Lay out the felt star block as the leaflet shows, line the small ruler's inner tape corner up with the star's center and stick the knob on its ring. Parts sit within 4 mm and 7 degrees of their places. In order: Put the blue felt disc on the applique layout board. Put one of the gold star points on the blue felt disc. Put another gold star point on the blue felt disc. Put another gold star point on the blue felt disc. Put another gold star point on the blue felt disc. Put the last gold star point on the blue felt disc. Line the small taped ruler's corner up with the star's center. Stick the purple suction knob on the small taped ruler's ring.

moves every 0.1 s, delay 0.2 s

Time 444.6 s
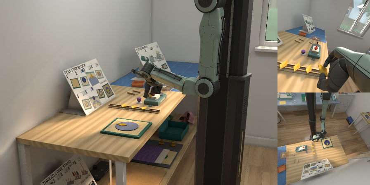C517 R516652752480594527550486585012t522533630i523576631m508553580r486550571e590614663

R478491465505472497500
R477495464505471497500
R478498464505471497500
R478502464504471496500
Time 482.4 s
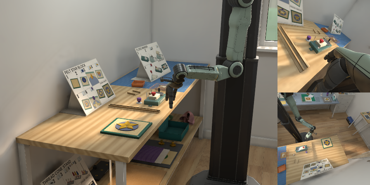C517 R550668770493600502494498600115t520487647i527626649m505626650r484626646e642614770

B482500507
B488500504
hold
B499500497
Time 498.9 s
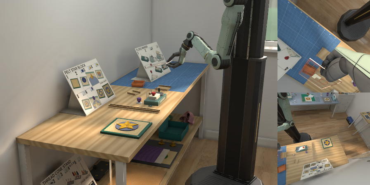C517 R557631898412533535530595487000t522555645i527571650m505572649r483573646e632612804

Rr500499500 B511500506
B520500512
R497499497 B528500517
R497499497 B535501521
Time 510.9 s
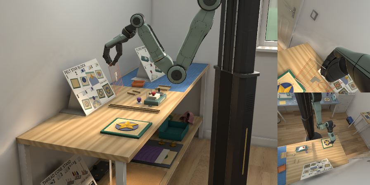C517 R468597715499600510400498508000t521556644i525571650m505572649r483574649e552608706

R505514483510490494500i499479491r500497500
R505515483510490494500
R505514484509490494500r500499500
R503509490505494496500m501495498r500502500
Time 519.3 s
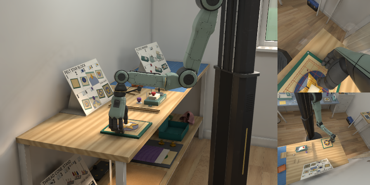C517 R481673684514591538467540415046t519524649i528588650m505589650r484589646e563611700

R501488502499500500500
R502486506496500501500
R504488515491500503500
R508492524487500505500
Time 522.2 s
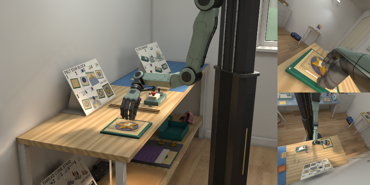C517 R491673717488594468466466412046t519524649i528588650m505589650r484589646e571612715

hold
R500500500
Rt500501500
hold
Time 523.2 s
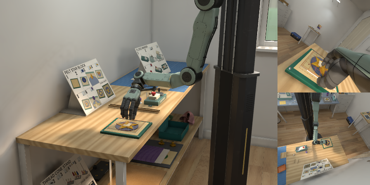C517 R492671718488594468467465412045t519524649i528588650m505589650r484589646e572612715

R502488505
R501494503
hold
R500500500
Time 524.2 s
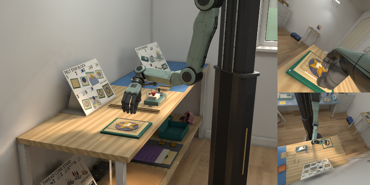C517 R493664721487594469467467412049t519522649i528590650m505591650r484591646e573612715

R504484521512503506500
R505484527514504507500
R505486533515504506500
R505489539515504505500
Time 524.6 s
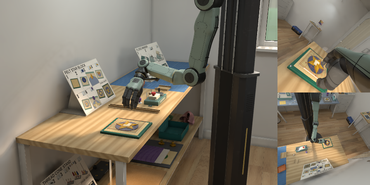C517 R494658728480596482465475409052t519521649i528591650m505592650r484592646e576613713

R506492543514504504500
R506494545513504503500
R506496547511504502500
R506498548509504500500
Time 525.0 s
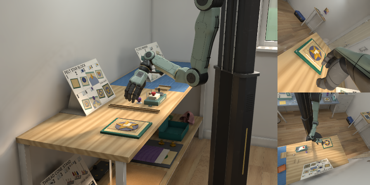C517 R496653748471595507460494408052t519521649i528591650m505592650r484593646e578613713

R506500549506504499500
R505502550504503499500
R505504550502503499500
R506505549501503500500
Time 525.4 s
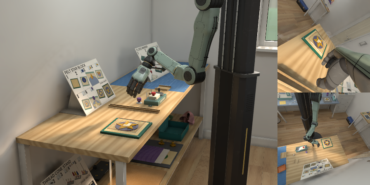C517 R499652770470594519455504411052t519521649i528591650m505592650r484593646e574611722

R506507548501503501500
R506510548500502501500
R506515546500502502500
R505519543500503503500
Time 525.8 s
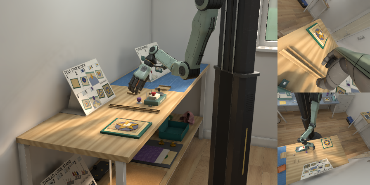C517 R501655789470593521452504412052t519521649i528591650m505592650r484593646e571608733

R505521535501502504500
R504521526501501504500
R503517516501501503500
R501512508
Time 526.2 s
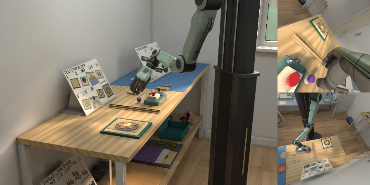C517 R503664810466592521449501414052t519521649i528591650m505592650r484593646e568601749

R500506502
hold
hold
R500505499
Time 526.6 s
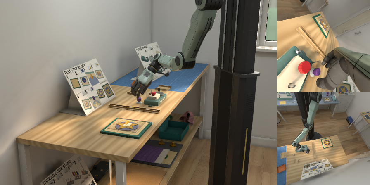C517 R504668813464591521449500414052t519521649i528591650m505592650r484593646e568600751

R500511499501500501500
R500515499
R500516499
R500513500
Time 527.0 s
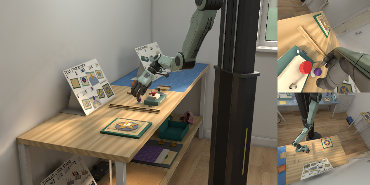C517 R504672813464590522449500414052t519521649i528591650m505592650r484593646e568600751

R500508500
hold
hold
Rt500503500i500497500m500498500r500498500
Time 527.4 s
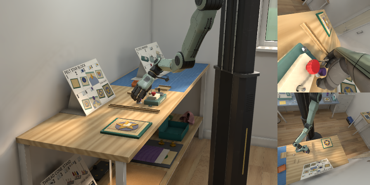C517 R504677813464590522449500414052t519521649i528591650m505592650r484593646e568599753

Rt500506500i500494500m500494500r500494500
Rt500509500i500491500m500491500r500491500
Rt500511500i500490500m500490500r500490500
Rt500511500i500489500m500490500r500489500
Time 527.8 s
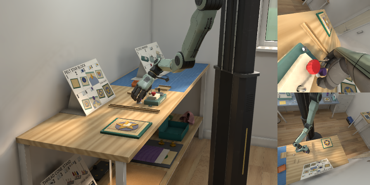C517 R504676813464590522449501414044t519525649i528587650m505588650r484588646e568599752

Rt500509500i500493500m500494500r500494500
Rt500503500i500494500m500494500r500494500
Rt501504498i499495498m500498499r500494500
Rt502515495i499489496m500496498
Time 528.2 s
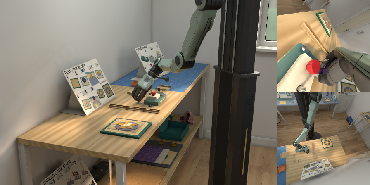C517 R504676813464590522449501414024t519534649i528577651m505577651r484577646e568599752

Rt503526491i499486495m500495497
Rt503526491i500485495m500494497
Rt503527491i500484494m500493497
R500500500t503527491i499482494m501492497r500499500
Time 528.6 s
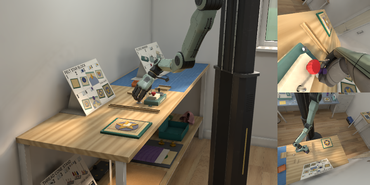C517 R504676813464590522449501414021t519536648i527576650m505576650r484572646e568599752

hold
Rt503526491
R499499499t503524492i499483495
R498495497
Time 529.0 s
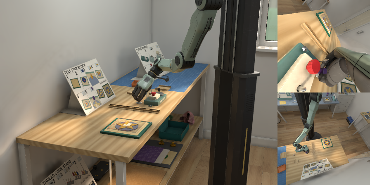C517 R504676813464590522449501414020t519537648i527576650m506577650r484571646e568599753

R495489494501499499500t503523493i500484495
R489482485502498497500t503522493m500493498
R484478476502497496500t503521493i499485495
R478478467503495496500
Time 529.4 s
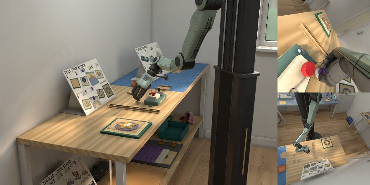C517 R501672810465591523450503413021t519537648i528576650m506577650r484571646e567601748

R474480461503494497500t503520494i499486495
R474484456502494497500t503519494
R475487454501494498500m500494498
R477490453500493499500
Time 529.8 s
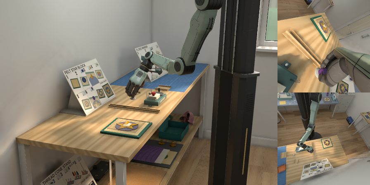C517 R491663793469592525457510410021t519536648i527576650m505576650r484571646e565606737

R479493452499493500500
R482495450498492500500
R484496449498492501500
R486497449497493501500
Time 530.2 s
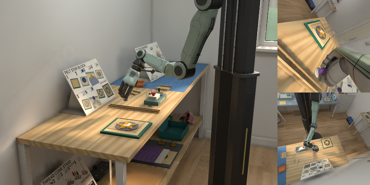C517 R481659771468592521467510406021t519536648i527576650m505576650r484571646e564608728

R489498448497493501500
R492500448497492502500
R494501448497492502500
R497503447496492502500
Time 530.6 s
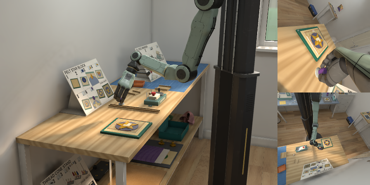C517 R476658748464592515478507403021t519536648i527576650m505576650r484571646e567611719

R499504447496492502500
R501507448497492502500
R503510450497493502500
R505513455497494502500
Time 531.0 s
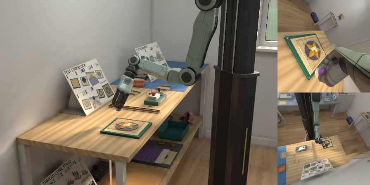C517 R475660724461592507490503401021t519536648i527576650m505576650r484571646e571613711

R505514463498495503500
R504512475498496502500
R502509486
R501505495499499501500
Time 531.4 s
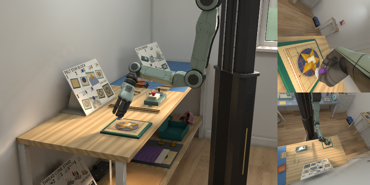C517 R477666707458591501497500400021t519536648i527576650m505576650r484571646e577614707

R500502499
Rt502520494m501493497
hold
R500500500
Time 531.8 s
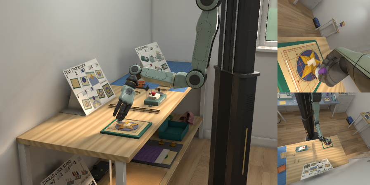C517 R477667705458591500498500400021t519536648i527576650m505576650r484571646e578614707

R501504499
R502506499
R501503499501500500500
R500501500
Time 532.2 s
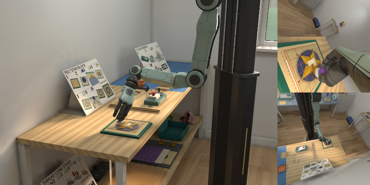C517 R477669705458591500498500400021t519536648i527576650m505576650r484571646e578614706

R500502500
R500503500
R500503500
R500504500
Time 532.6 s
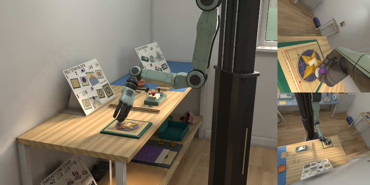C517 R477669705458591501498500400021t519536648i527576650m505576650r484571646e578614706

R501504500
R501503500
R501504500
R500505500
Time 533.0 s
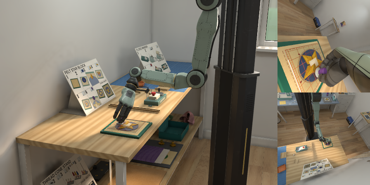C517 R477670705457590501498500400021t519536648i527576650m505576650r484571646e578614706

Rt504521493i499485495
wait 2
R500500500t504523492i500484495
Rt504524492m500493497
R500498500
R501496500
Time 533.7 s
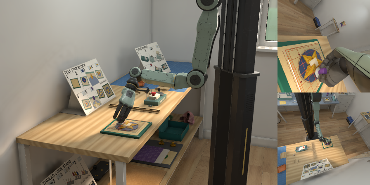C517 R477670705457590501498500400021t519536648i527576650m505576649r484571646e578614706

hold
R500498500
hold
hold
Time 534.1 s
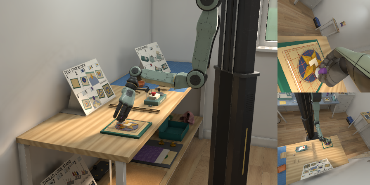C517 R478670705458591501498500400020t519536648i528576650m505576649r484571646e578614706

R500501500t503523493
R500502500
R500502500
R500502500t502517495i499488496m501495498
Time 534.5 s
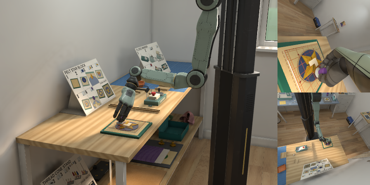C517 R477670705458591501498500400020t519536648i528576650m505576649r484571646e578614706

Rt501506499i500496499m500498500
Rt500499500i500501500m500501500
Rr500501500
Ri500501500r500502500
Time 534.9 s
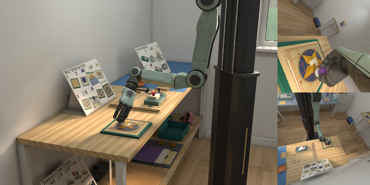C517 R477670705458591501498500400024t519535648i528577650m505577650r484571646e578614706

Rt500500499m500501500r500502500
Rt500498500i500503500m500503500r500504500
Rt500493500i500508500m500508500r500508500
Rt500490501i499511500m500510500r500514500
Rt500489500i499511499m500511500r500514500
Rt500492500i499507500r500512500
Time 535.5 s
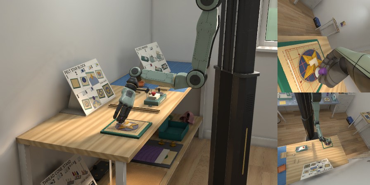C517 R477670705458591501498500400034t519530648i528583650m505583650r484578646e578614706

Ri500504500r500507500
hold
hold
hold
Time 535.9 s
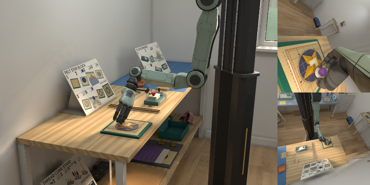C517 R477670705458591501498500400053t519520648i527593650m505592650r484593646e578614706

R500497500
R501494500
R502489500
R503482500t501499500m500501500r500501500
